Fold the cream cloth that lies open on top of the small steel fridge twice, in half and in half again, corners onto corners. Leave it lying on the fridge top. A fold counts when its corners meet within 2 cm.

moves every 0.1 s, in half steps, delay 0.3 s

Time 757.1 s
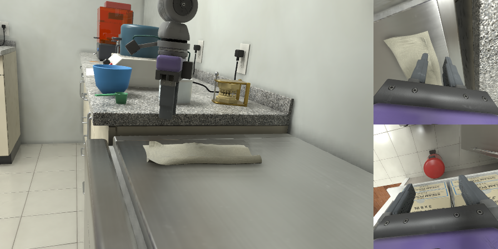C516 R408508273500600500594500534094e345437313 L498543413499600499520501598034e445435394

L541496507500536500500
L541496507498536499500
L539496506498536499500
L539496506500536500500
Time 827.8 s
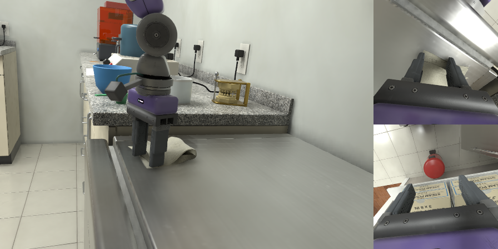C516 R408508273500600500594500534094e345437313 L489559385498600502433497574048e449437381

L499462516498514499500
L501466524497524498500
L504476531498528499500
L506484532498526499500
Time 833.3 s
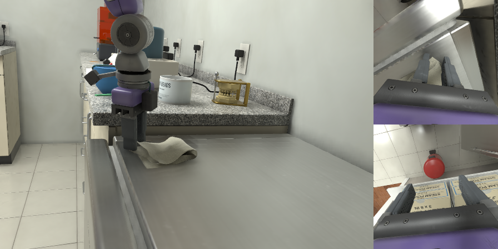C516 R408508273500600500594500534094e345437313 L480559402504599512532487594028e444434388

L498504496
L498504496500500500497
L498504496
L499504497502500501497
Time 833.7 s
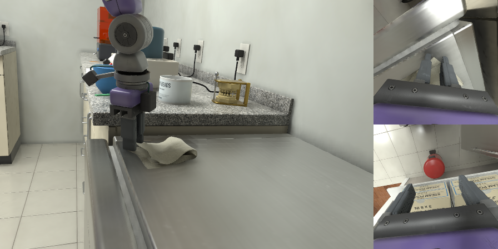C516 R408508273500600500594500534094e345437313 L479559401504599511532488594022e444434388

hold
L500504500500500500497
hold
L500502500499500502497
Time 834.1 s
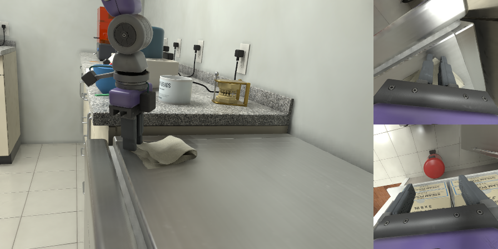C516 R408508273500600500594500534094e345437313 L479559400504599512532488594016e444434388

hold
hold
hold
L502482501502500501512
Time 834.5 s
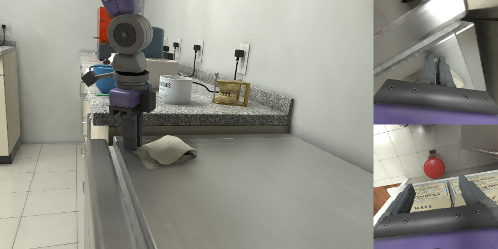C516 R408508273500600500594500534094e345437313 L479559400504599511532488594010e444434388

L506464499500498500500
L515460495496490500500
L522468495494480501500
L528480494492472502500
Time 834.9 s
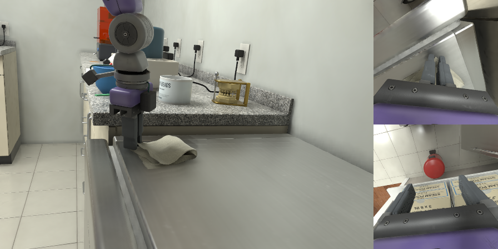C516 R408508273500600500594500534094e345437313 L479557400503599512532488594010e442433388

L530486490490466501500
L529490492490466501500
L526494493490470501500
L520498494493478500500
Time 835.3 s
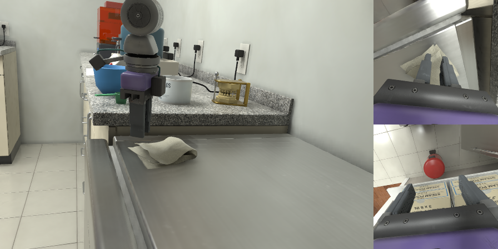C516 R408508273500600500594500534094e345437313 L484550399502600508518492598022e439431390

L514498497496484500500
L508498498
hold
L500500500500500500500
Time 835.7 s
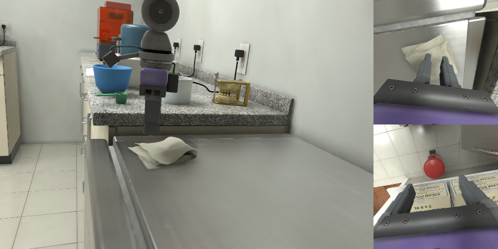C516 R408508273500600500594500534094e345437313 L489549398500600501496499600022e442433389

hold
L500500500500500500540
L502500497502508501540
L506500494503516499540
L507502493503522499540
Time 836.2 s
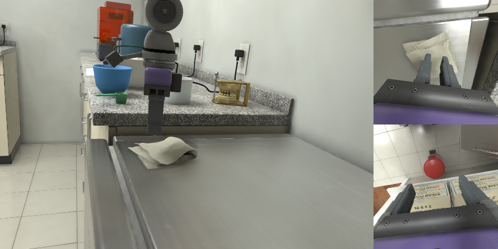C516 R408508273500600500594500534094e345437313 L490548397500600500492500600022e442433389

L508502491504526498540
L511500490504530498540
L512500489504532498538
L513500487506534499500
